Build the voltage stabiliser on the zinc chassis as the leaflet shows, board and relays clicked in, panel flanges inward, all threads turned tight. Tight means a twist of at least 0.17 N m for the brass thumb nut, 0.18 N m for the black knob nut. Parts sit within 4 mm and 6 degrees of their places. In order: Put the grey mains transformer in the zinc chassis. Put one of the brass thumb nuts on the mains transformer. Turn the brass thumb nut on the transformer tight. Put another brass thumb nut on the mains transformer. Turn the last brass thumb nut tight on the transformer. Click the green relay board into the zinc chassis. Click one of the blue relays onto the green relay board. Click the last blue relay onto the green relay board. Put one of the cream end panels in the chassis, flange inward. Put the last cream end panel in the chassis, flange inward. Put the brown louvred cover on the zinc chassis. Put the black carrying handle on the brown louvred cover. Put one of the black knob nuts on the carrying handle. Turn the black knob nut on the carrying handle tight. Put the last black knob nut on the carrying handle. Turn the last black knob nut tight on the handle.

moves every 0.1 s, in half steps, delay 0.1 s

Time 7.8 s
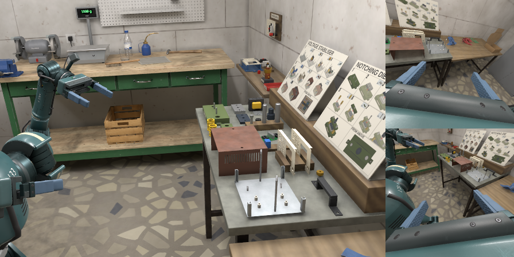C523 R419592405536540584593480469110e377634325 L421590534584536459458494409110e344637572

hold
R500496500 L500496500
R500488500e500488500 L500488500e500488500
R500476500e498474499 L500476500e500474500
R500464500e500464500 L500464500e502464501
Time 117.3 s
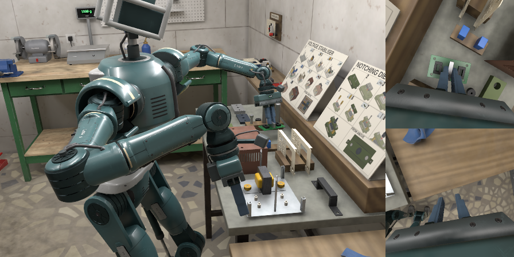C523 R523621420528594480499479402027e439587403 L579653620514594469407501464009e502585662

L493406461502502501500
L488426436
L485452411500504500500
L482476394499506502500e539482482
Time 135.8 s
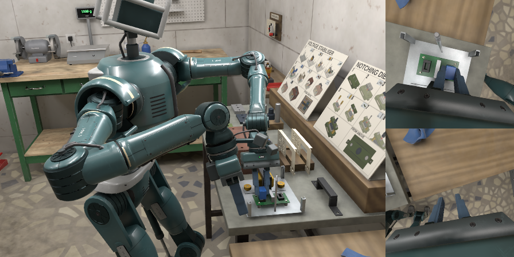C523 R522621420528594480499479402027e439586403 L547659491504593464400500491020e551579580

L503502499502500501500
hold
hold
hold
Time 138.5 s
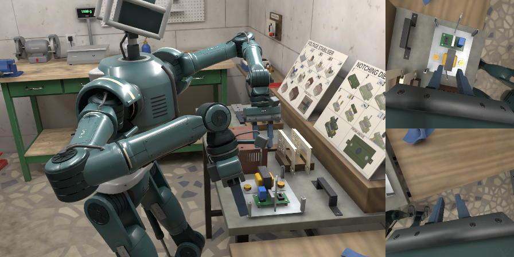C523 R523621419528594480500479402027e439587403 L553632521504594466400500490033e546566610

L522502619
L522502619502500501500e442520601
L521500616e437518589
L521500616504500500500e433522583
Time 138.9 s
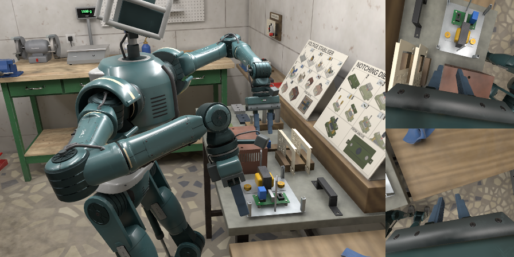C523 R523621419528594480500479402027e439587403 L557632547503594467401500490033e536570634

L523500617e431530573
L523500617e430528563
L523500617
L524500616502500501500
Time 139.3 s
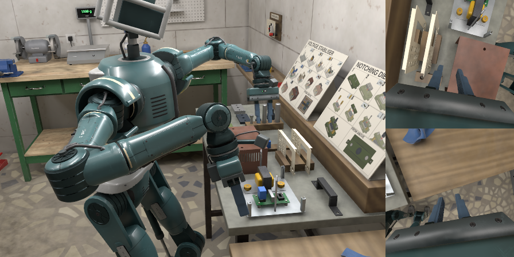C523 R523622419528594480500479402027e439587403 L562632573503595468401500490033e520576651

L523512608
L522526594
L517550563
L512570529
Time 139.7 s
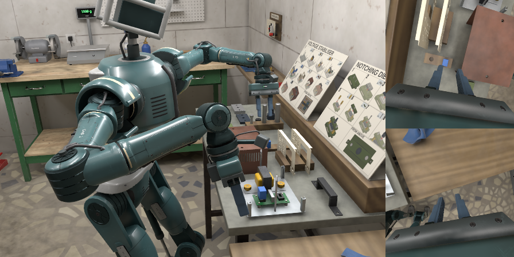C523 R523622419528594480499479402027e439587403 L566634593503595468401500490033e507582659

L509576500
L505568487
L501546485
L500528491
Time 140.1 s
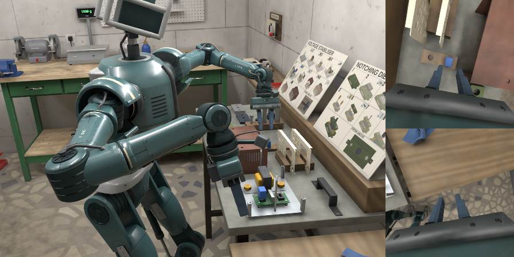C523 R523622419528594480499479402027e439587403 L568651595503595469400500490033e509583659

L500512496
hold
hold
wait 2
L504510497
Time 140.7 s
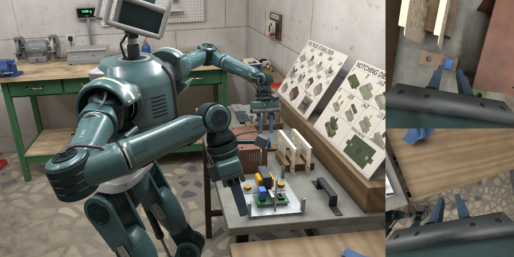C523 R523622419528594480499479402027e439587403 L568653594503595469401500490033e510583658

L507522495
L507534490
L505540487
L501534489e519496489
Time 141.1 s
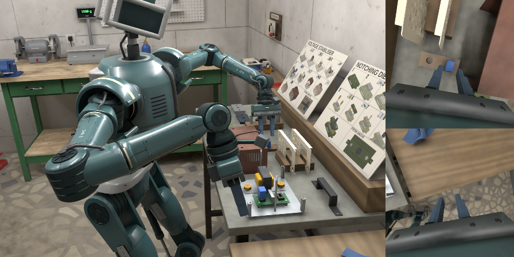C523 R523622419528594480499479402027e439587403 L569656594503595469401500490033e512584657

L501524494
hold
L498504499
hold
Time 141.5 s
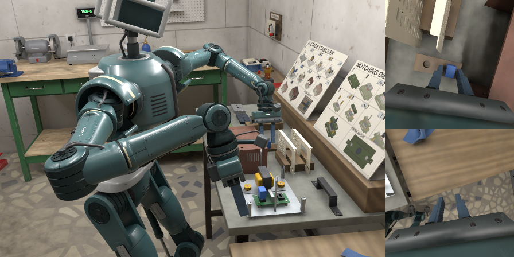C523 R523622419528594480499479402027e439586403 L570663592503595469401500490033e515583655

L500500500501502498478
hold
L500500500500500500500
hold
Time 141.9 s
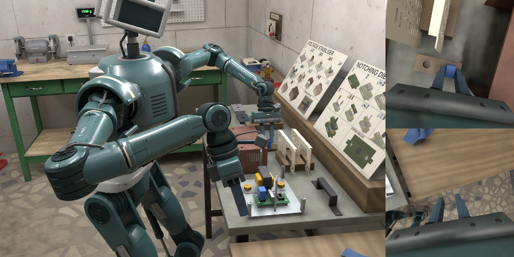C523 R523622419528594480499479402027e439586403 L570663591504595470400501491021e515583655

hold
hold
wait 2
L500490500
L500476500
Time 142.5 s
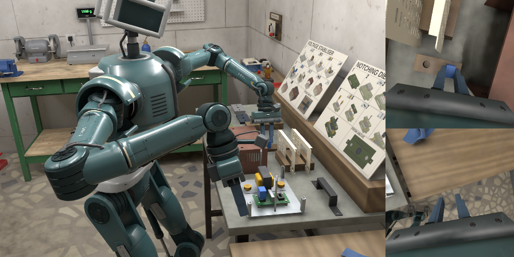C523 R523622419528594480499479402027e439586403 L570663592503595470400500490020e515583655

L500450500
L500424500
L500402496
L501394489
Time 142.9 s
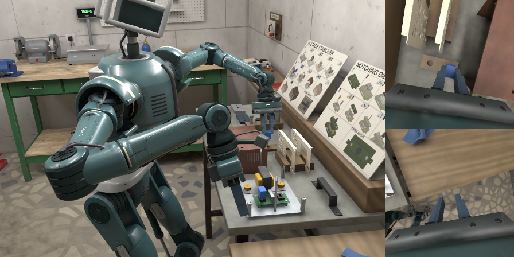C523 R523622419528594480499479402027e439586403 L569650591504595469400501490020e513582656

L499400470
L495414448
L493440422e543464468
L492464402e556460457
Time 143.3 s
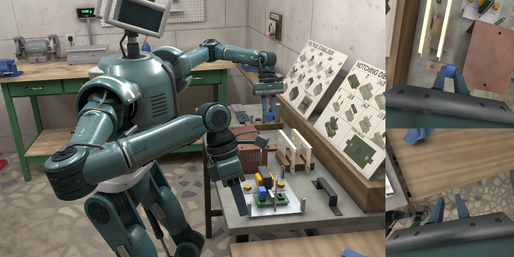C523 R523621419528594480499479402027e439586403 L569631585503595469400500490020e514579655

L493484391
L491496385
L489500385500500500500
L489500385
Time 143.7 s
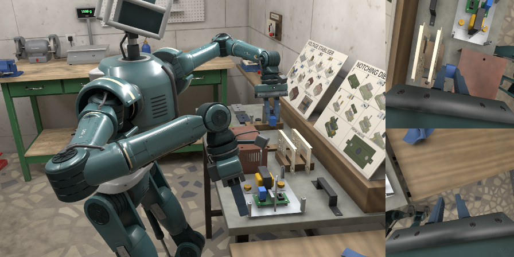C523 R523621419528594480499479402027e439587403 L567626559503595470400500491020e528571644

L490500387e556476416
L491500385e552476407
L489500385e545478402
L489500385e538484398
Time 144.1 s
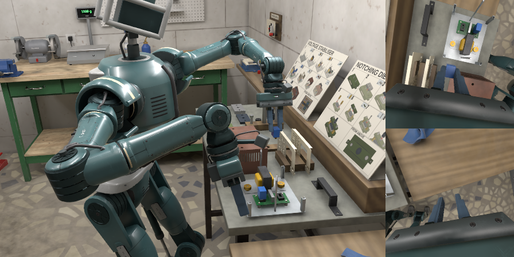C523 R523621419528594480499479402027e439587403 L565626537503595470400500491020e541566624

L491500385e531488395
L491502385e523494393
L492512393e516502398
L492526402e511510404
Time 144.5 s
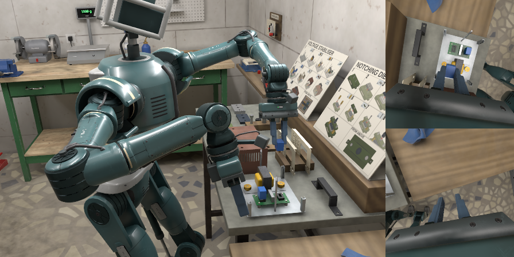C523 R523622419528594480499479402027e439587403 L562627508502595470400500491020e548563601

L494546423498500499500
L497568449
L499580475
L502580492
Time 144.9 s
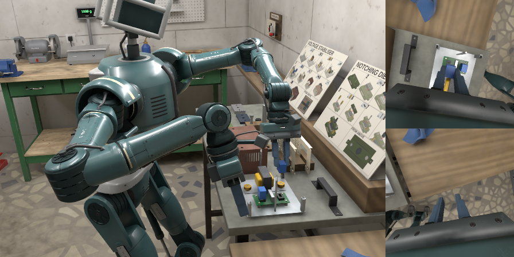C523 R523622419528594480499479402027e439587403 L561636494502595469400500491020e550568584

L500566500
L500546500
L500528500
L501516503
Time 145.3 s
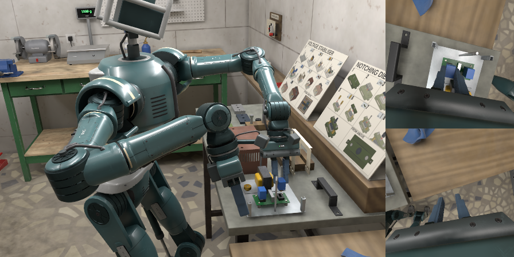C523 R523622419528594480499479402027e439587403 L561651493503595469400500491020e551575581

L501508503
hold
L500500500
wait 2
L500502500
hold
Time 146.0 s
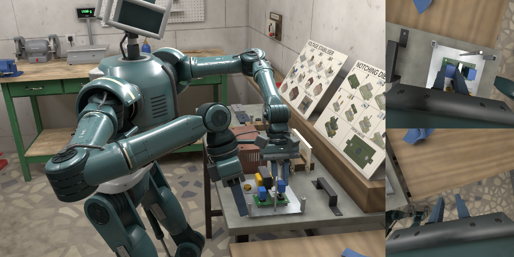C523 R523622419528594480499479402027e439587403 L561653493503595469400500491020e551577581

L500504500
L500506500
L500510500
L500510500
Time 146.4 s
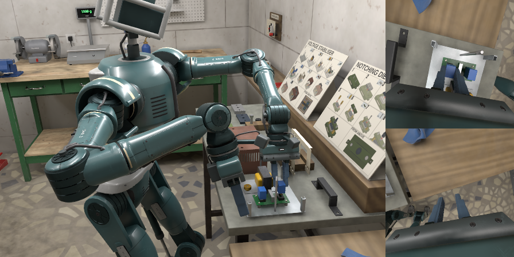C523 R523622419528594480499479402027e439587403 L561654493503595469400500491020e551577581

L499510502498500499500
L499510502
L500512500
L500514500
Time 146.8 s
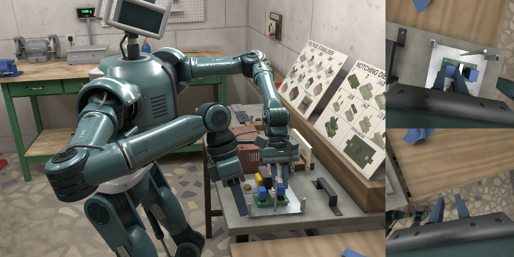C523 R523621419528594480499479402027e439587403 L561656493503595468400500491020e551578581

L500518500
L500522500
L500526500
L500530500
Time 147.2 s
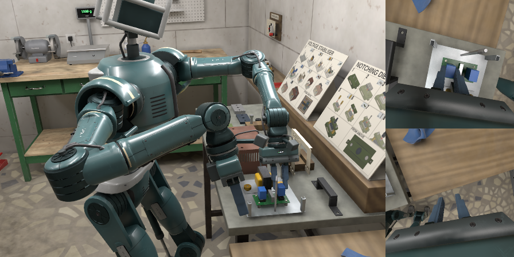C523 R522621420528594480499479402027e439586403 L561656493504595468400501491020e551579581

L500534500
L500538500504500502500
L500544500
L500548500
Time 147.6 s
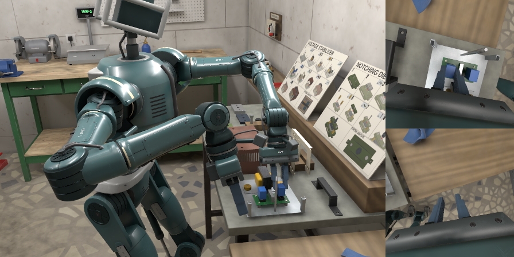C523 R522621420528594480499479402027e439586403 L561656493504594467400501491020e551579581

L500546500
L500548500
L500546500
L504504497502500501500
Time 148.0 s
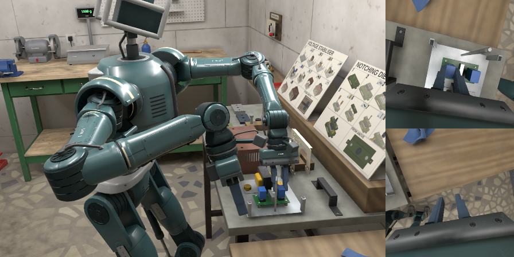C523 R522621420528594480499479402027e439587403 L561658493503595468400500491020e551580581

L501504498
R503502499
hold
hold
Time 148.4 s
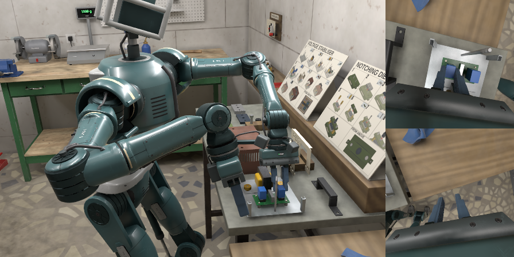C523 R523622419528594480499479402027e439587403 L561658493503595468400500491020e551580581

hold
L500502500502500501500
L500502500502500501513
hold
hold
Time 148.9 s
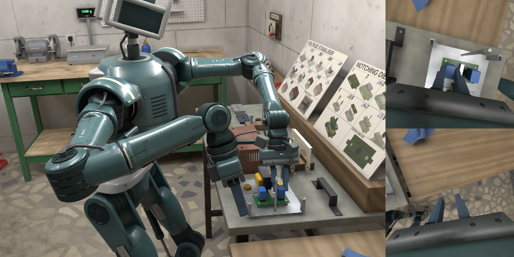C523 R523622420528594480499479402027e439587403 L561658493503595468400500491021e551580581

hold
L500498500
L500488500
L500474500
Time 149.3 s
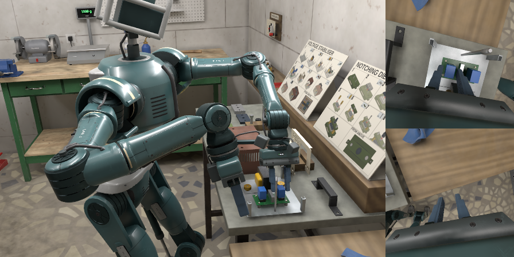C523 R523622420528594480499479402027e439587403 L561658493503595469400500491033e551580580

L502446501
L504420506500500500494
L510408521
L518414540
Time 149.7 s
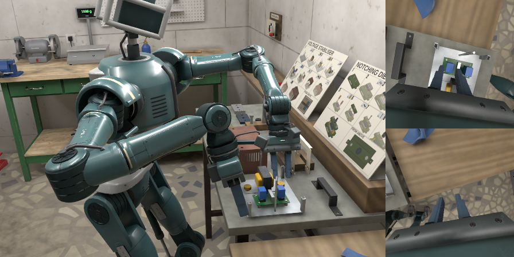C523 R523622419528594480499479402027e439587403 L562644494503595468400500491027e551574583

L533438566
L542464589
L551484602e489496593
L551496607497500501500e484504593
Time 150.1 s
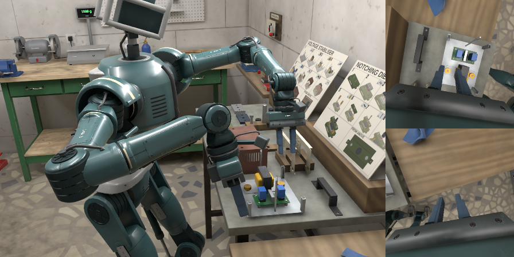C523 R523622419528594480499479402027e439587403 L568633507503595468400500491027e550568597

L551500607
L553500608
L553500608500502500500
L553502608
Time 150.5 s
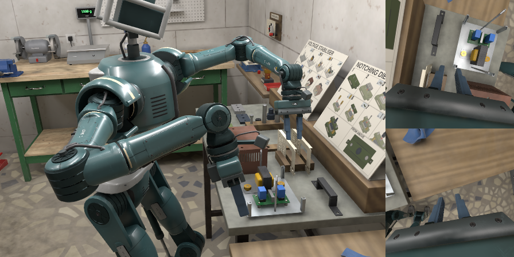C523 R523622420528594480499479402027e439587403 L579632531503594467400500491027e545570616

L551502607498500499500
L550506600e476512546
L543516578e482508531
L532526552
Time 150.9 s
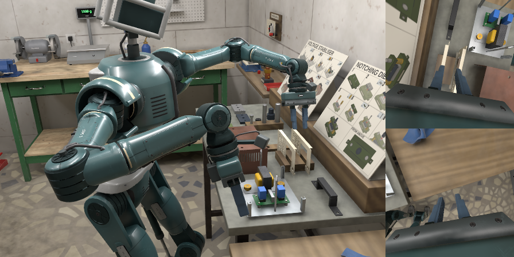C523 R523622420528594480499479402027e439587403 L592633556503594466400500491027e540574629

L517528524
L507524504
hold
L501504498
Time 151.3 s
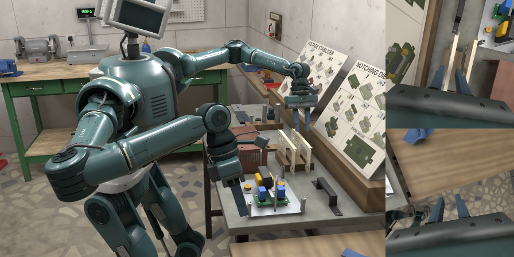C523 R523622420528594480499479402027e439586403 L595638561503594466400500491027e539576631

hold
hold
L497514492498500499500
L497528485496500498500
L498544481
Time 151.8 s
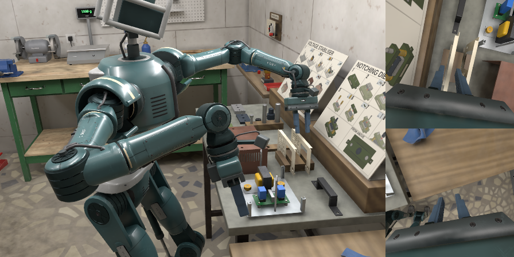C523 R523622420528594480499479402027e439586403 L595639560504594466400501491027e539577631

L503550481
L504542484
L502528487
L501514494499500497500
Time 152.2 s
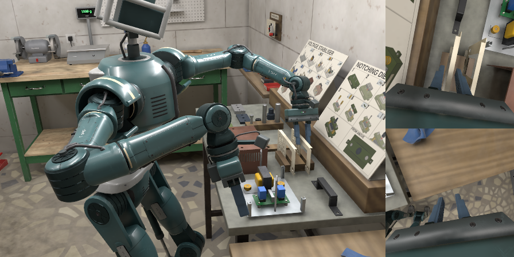C523 R523622419528594480499479402027e439586403 L595649556504593465400501491027e541581628

hold
L499500502
L499500502500500500480
hold
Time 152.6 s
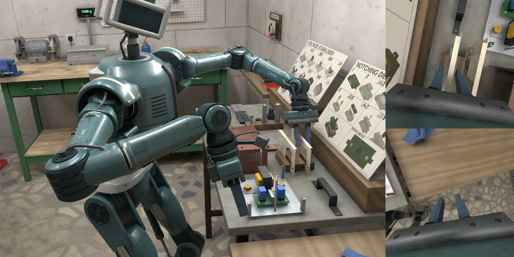C523 R523622420528594480499479402027e439586403 L595651555505593464400502491027e541581627

hold
hold
hold
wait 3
L500492500
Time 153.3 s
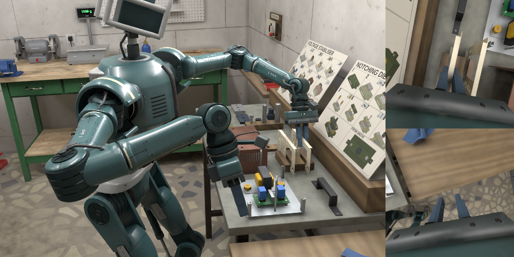C523 R523622419528594480499479402027e439586403 L595651555505593464400502491010e541581628

L500482500
L502466501
L502452501500500500500
L501432498
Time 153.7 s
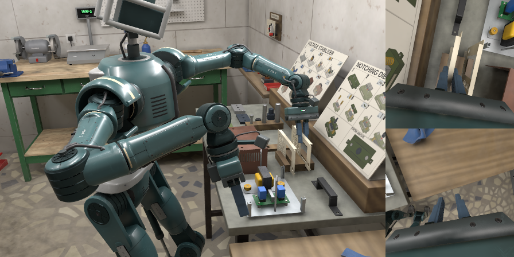C523 R523622420528594480499479402027e439586403 L595647556505593464400502491010e541580628

L499418497e494462504
L494402495
L487396486
L468410470502500501500
